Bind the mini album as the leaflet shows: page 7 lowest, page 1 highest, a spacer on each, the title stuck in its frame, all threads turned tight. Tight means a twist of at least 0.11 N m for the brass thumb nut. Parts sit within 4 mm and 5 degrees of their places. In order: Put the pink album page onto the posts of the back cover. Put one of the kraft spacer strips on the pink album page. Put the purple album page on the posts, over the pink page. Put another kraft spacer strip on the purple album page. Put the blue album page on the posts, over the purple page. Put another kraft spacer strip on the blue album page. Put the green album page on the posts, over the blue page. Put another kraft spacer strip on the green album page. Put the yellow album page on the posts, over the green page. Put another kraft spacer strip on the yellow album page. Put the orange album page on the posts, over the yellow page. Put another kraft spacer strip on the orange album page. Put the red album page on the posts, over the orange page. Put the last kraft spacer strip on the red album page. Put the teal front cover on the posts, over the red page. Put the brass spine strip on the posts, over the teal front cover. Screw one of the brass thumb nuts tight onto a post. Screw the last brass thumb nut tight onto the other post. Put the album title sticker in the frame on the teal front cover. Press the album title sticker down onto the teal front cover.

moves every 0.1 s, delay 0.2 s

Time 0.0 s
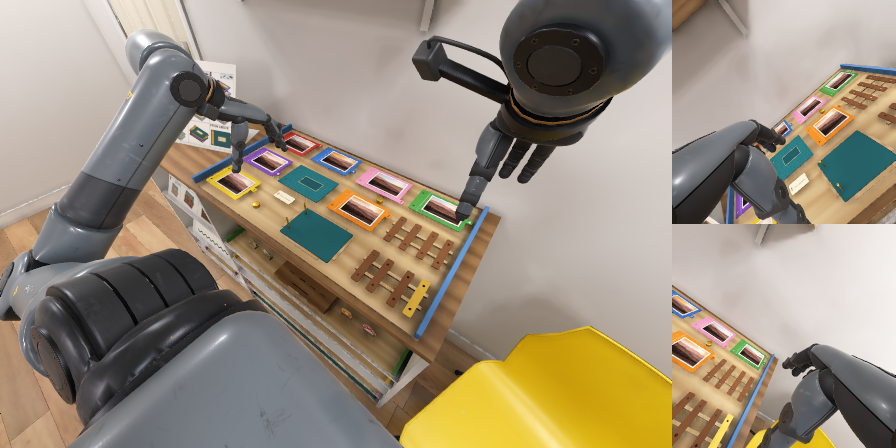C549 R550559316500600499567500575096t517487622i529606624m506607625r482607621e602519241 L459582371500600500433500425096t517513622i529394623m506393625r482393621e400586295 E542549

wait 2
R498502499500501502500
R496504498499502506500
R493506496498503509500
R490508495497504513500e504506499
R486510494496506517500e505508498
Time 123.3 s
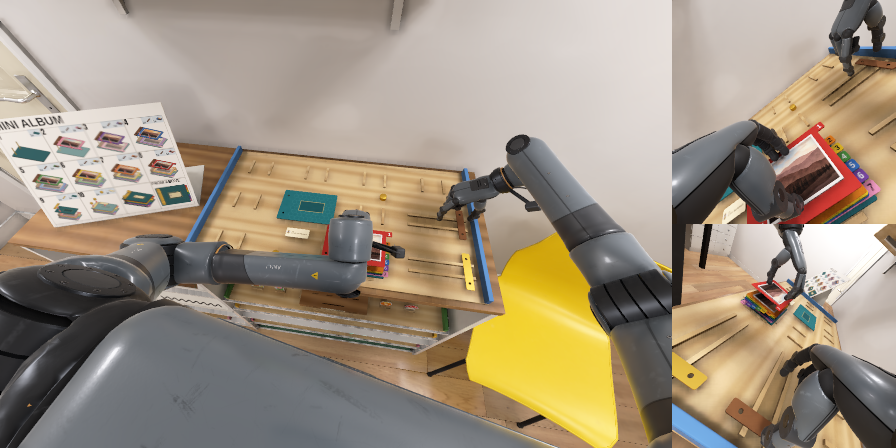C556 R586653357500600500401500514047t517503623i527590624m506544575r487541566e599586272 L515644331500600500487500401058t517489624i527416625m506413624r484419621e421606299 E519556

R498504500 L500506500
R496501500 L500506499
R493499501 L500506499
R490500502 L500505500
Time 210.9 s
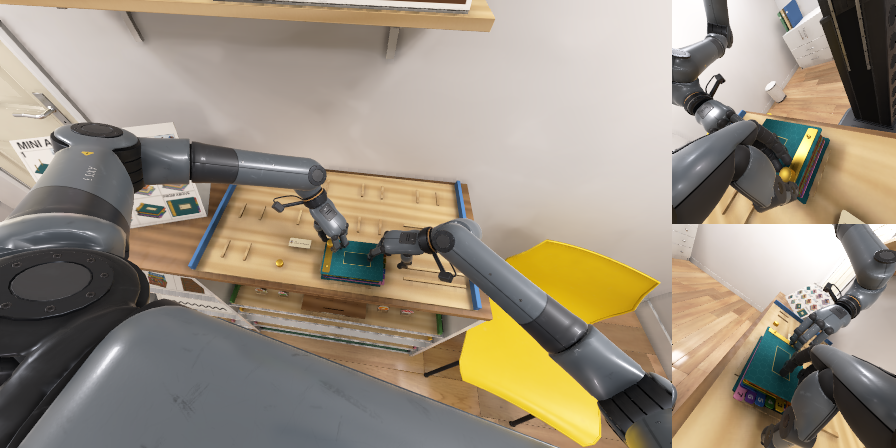C556 R536665328485599505406484530047t517503623i527589625m506544575r487540567e604604244 L497663342500600501420500560024t517474624i525433624m506433624r487460566e416567321 E519556

hold
Lt500499500m500501500
L500501501500501500500t500495500i500503500m500505500
hold
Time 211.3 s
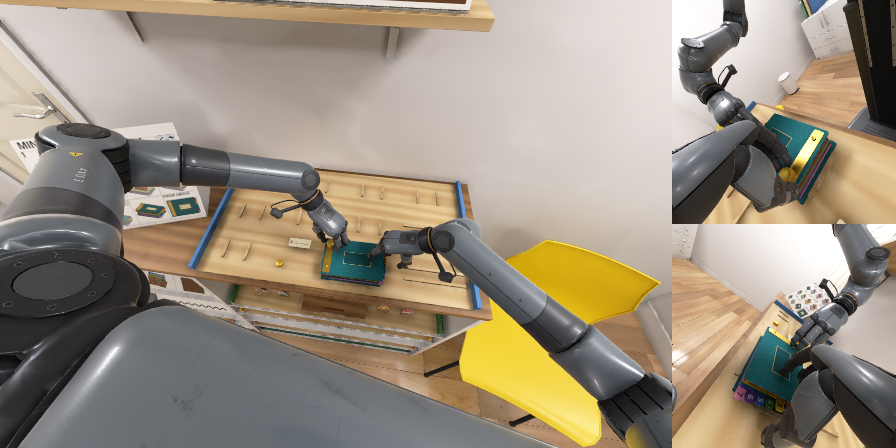C556 R535665328485599505406484530047t517503623i527589625m506544575r487540567e604604244 L497663342501600500415501553024t517474624i525433624m506433624r487460566e414567320 E519556

L500501501500501501500t500495500i500503500m500505500
L500500500500502501500t500499500i500503501m500499500
L500500500500503500500i500503501
L500500501500503500500i500504500m500500499
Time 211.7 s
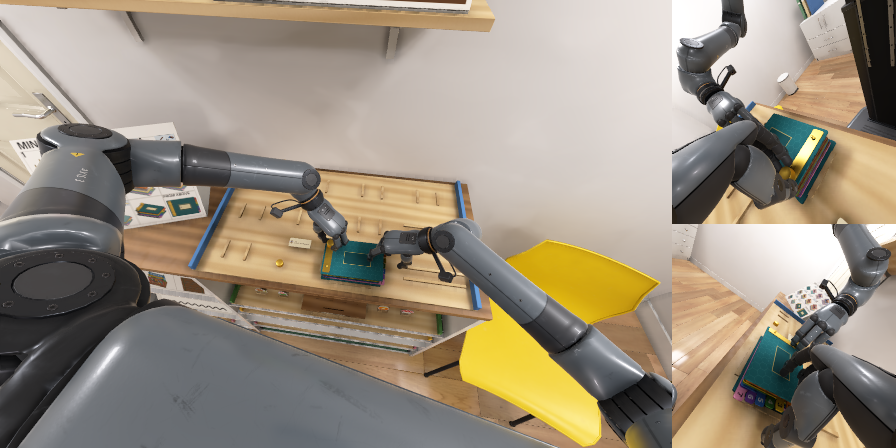C556 R535665328485599505406484530047t517503623i527589624m506544575r487540567e604604244 L497663342501600500416500554017t517470624i525436624m506436625r487460566e414567320 E519556

L500501501500504500500t500492498i500502499m500505499
L501500501500507500500t501484495i500506497m500508497r500500497
L501500500500510500500t502480494i499508497m500510497
L501500500500515500500t502482494r500500497
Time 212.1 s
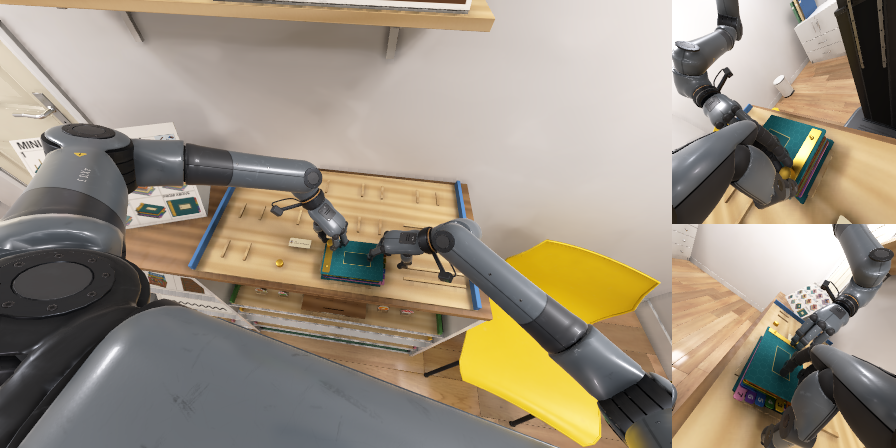C556 R535665328485599505406484530047t517503623i527589624m506544575r487540567e604604244 L497663342501600500419500558016t517470624i525438625m506436624r487460566e415567321 E519556

L501499500500521500500m500508497r500500497
L501500500500524500500t502480493i499508497m500509496r500500497e519503509
L501500500500524501500t502482494m500508496
L501500500500523501500t502481493m500509496r500500497
